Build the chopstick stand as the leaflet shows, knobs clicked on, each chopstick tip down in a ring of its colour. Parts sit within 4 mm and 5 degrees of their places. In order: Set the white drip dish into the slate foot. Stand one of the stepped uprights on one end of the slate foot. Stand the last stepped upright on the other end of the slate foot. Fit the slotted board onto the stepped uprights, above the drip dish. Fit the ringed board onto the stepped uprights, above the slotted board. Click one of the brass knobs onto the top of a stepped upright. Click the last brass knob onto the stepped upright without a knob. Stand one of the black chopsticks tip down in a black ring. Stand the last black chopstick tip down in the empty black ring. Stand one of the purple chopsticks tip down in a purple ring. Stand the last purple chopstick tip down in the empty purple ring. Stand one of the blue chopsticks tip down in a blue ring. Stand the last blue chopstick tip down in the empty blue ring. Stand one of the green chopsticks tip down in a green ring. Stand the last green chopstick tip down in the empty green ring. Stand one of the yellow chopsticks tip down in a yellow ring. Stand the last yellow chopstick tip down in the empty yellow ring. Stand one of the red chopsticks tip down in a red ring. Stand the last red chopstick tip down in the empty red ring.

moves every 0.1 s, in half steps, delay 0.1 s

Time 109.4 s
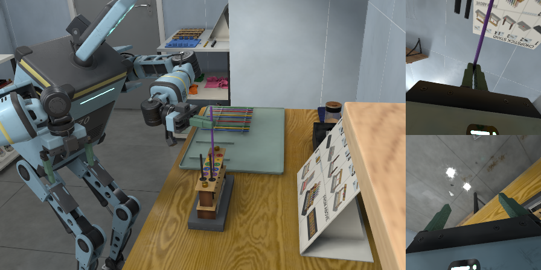C527 R401647493500600500571500570110e331612467 L503624513586500448552499586005e480609614

L500518500
L500526500
L500538500e500516497
L500546500e497520490
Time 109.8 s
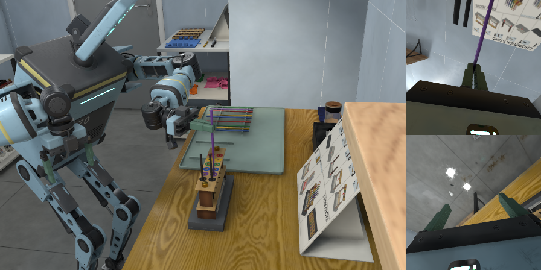C527 R401647493500600500571500570110e331612467 L503628513586500448552499586005e480611614

L500552500e498528491
L500554500e499528496
L501552502
L500546500
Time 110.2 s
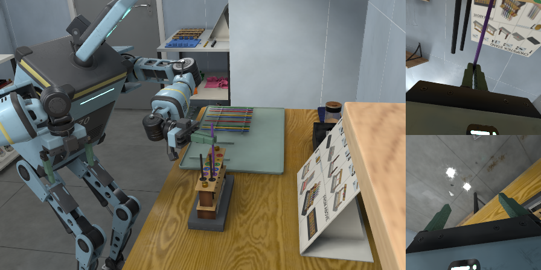C527 R401647493500600500571500570110e331612467 L503639513586500448552499586005e480616612

L500550500
L500554500e494530489
L500556500e493530488
L500550500e494530492
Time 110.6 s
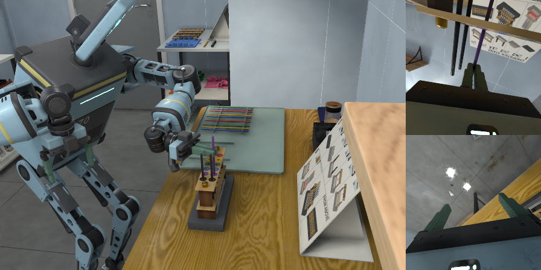C527 R401647493500600500571500570110e331612467 L503648513586500448552499586005e479623611

L503540500e495524494
L503528500
hold
L500502500
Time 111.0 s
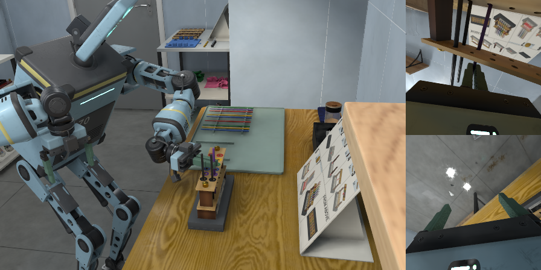C527 R401647493500600500571500570110e331612467 L503659513585500448552499585005e478628610

L500500500
L500500500499498498500
hold
L500500500500500500500
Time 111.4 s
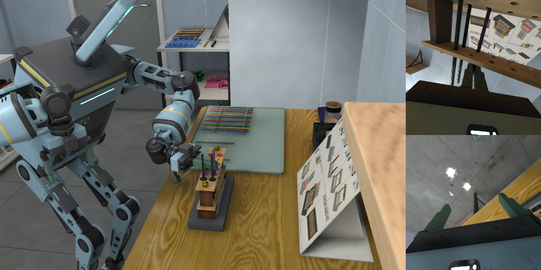C527 R401647493500600500571500570110e331612467 L503659513585500448552500585005e478629610

hold
hold
L500500500500500500512
hold
hold
